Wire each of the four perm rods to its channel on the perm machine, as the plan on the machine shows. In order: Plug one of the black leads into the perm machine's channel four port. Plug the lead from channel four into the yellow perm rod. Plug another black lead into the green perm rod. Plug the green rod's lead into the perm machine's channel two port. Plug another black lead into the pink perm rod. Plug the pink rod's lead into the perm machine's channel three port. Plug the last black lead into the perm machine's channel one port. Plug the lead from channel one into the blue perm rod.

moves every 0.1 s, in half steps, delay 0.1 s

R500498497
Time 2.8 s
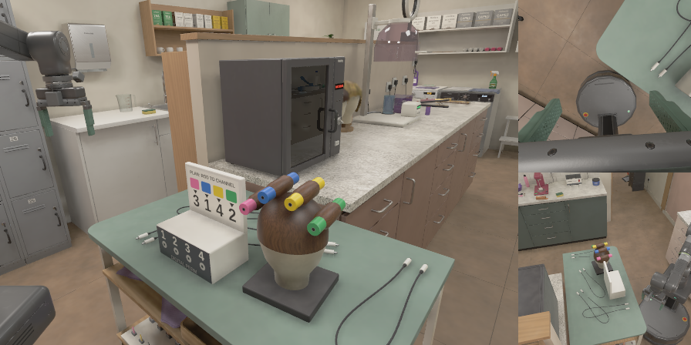C520 R365550476500600500600500498110e353458390

B499497496
B498490485
B495481470
B492472456
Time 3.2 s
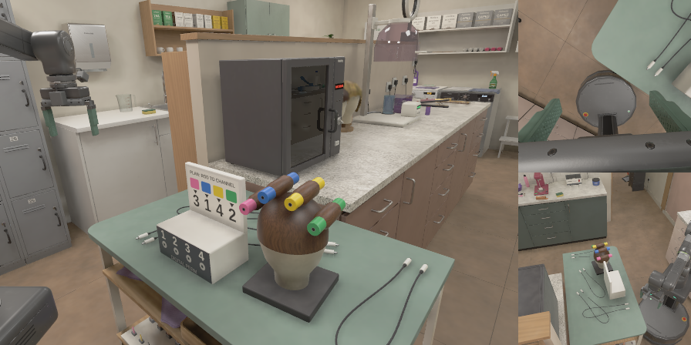C520 R368550475500600500600500496110e356458389

R505500497 B490465445
B488459436
B487456430
B486455428
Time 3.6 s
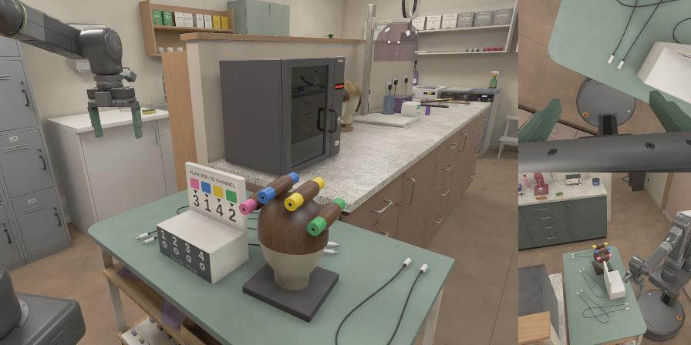C520 R409550464500600500597500477110e377458384

B486456430
B487458434
B489463441
B492469451
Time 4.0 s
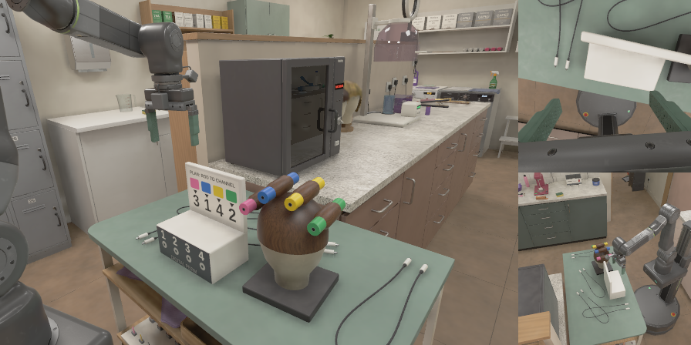C520 R450550443500600500590500457110e402458371

B494477464
B497487479
B499494491
B500489491
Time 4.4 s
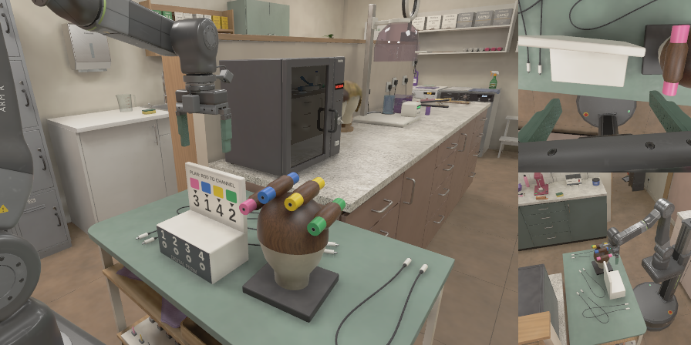C520 R468550431500600500586500449110e415458362

B500475481
B499459470
B498449462
B498445459
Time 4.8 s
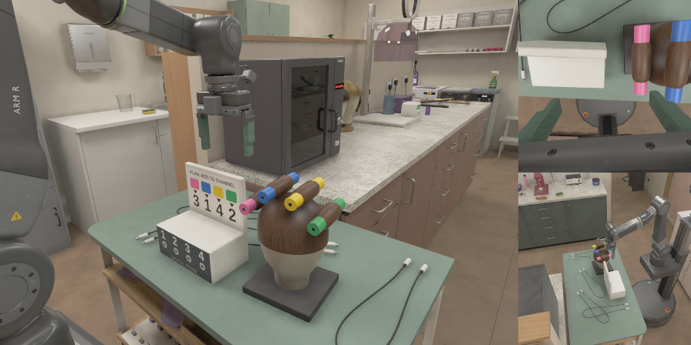C520 R480550423500600500583500445110e425458356

B498447460
B499454465
B499466474
B500482486
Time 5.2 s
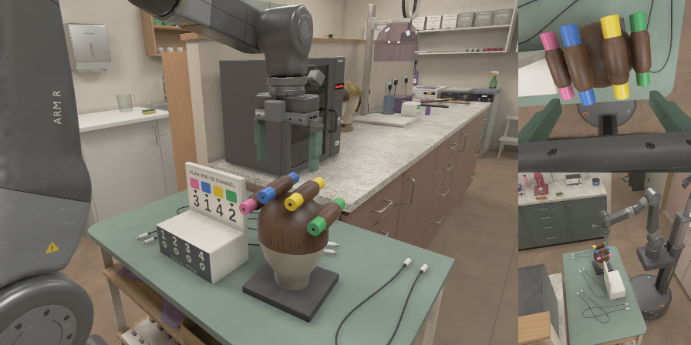C520 R511550398500600500576500435110e448458339

hold
hold
hold
hold
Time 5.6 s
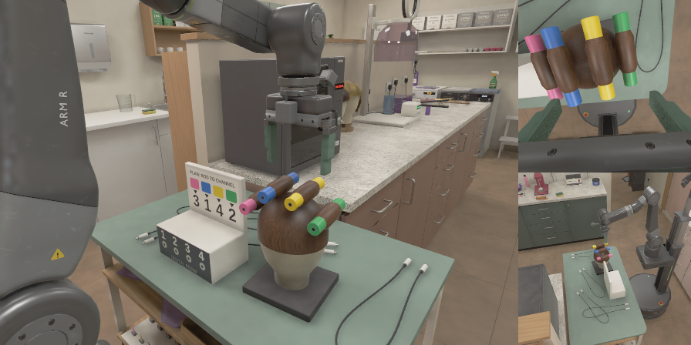C520 R516550394500600500574500433110e452458336

hold
hold
hold
E502500
E517500
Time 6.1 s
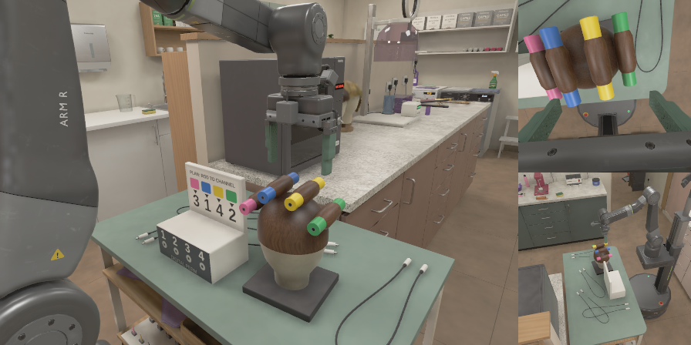C520 R516550393500600500574500433110e452458336

E544500
E578500
E609501
E630501
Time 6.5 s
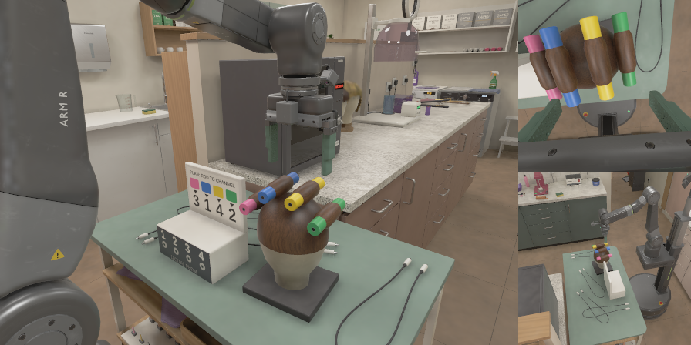C520 R516550393500600500574500433110e452458336

E637501
E630501
E609500
E576500
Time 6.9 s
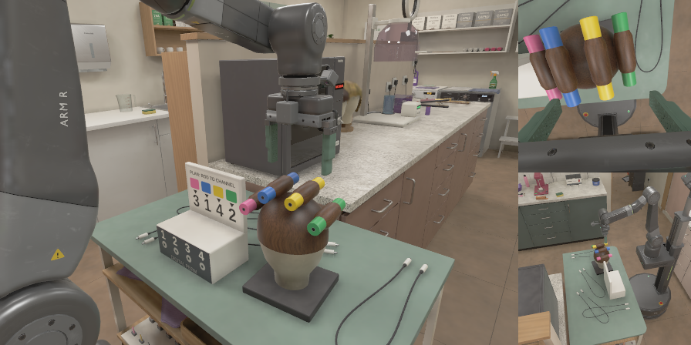C520 R516550393500600500574500433110e452458336

hold
hold
hold
hold
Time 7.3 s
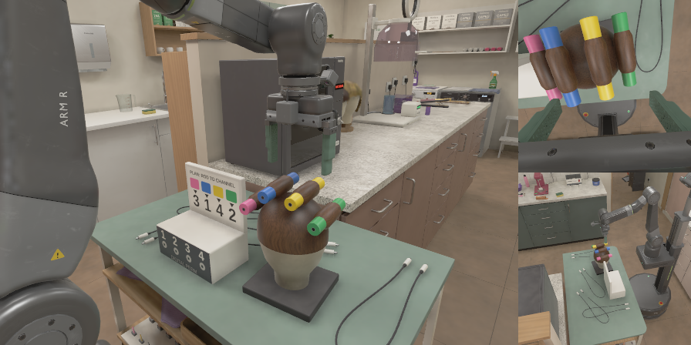C520 R516550393500600500574500433110e452458336

hold
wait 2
R508502509500502500460
R522506524500506500460
R540512546500514500460
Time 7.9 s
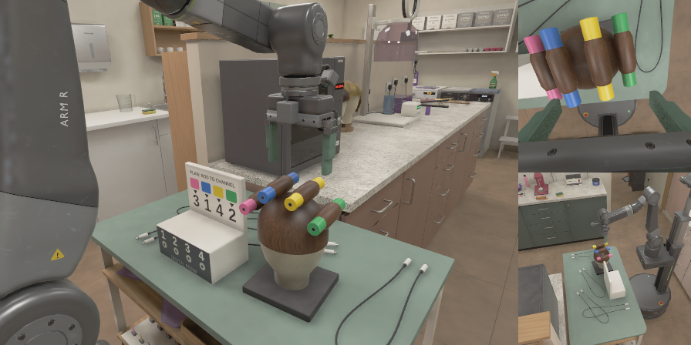C520 R517550394500600500574500433110e453459337

R556518564498524501500
R567528576498534501500
R569538580501540502500
R562552577501544502460
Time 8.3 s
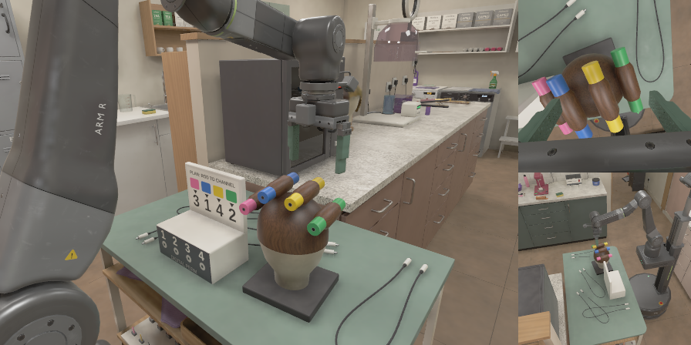C520 R529554407499600499561500421100e464465350

R553566573498548501460
R538582564498550501460
R524596553501550502471
R514602545503550501500
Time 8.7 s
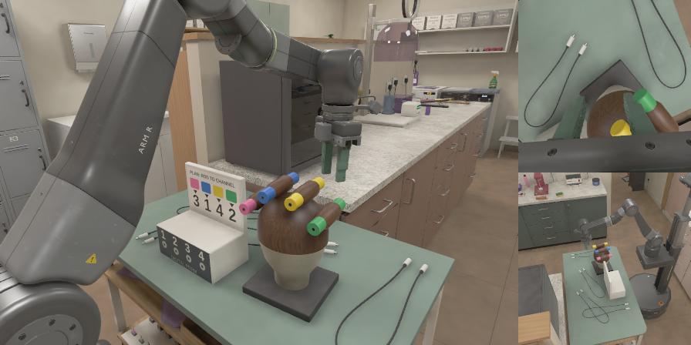C520 R540566422497600498534499406047e477478367

R507606541501550502500
R503608538501548502500
R501608535501542502500
R497602530501536502500
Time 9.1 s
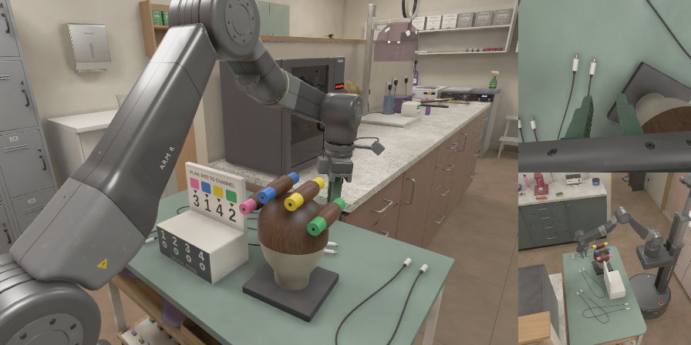C520 R543592433494600500493499400029e484490379

R496592524503528501500
R497568514503518501500
R498542504502510499500
R500518500
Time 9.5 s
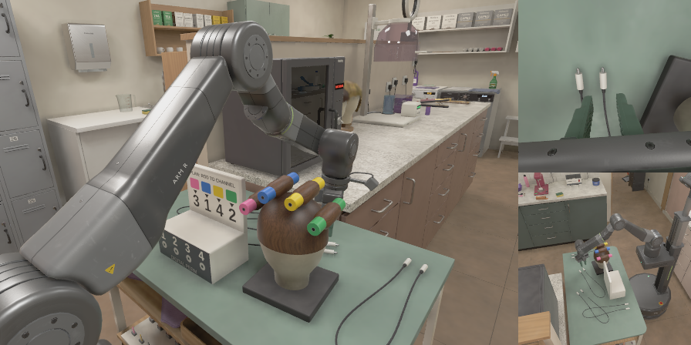C520 R542612438493600502471500404029e489501386

R499504498500500500500
hold
hold
hold
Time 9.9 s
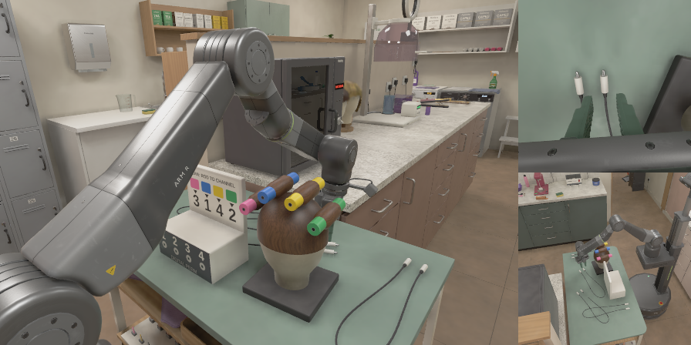C520 R543615439493600502470500405029e489503387

hold
hold
R498496497
hold
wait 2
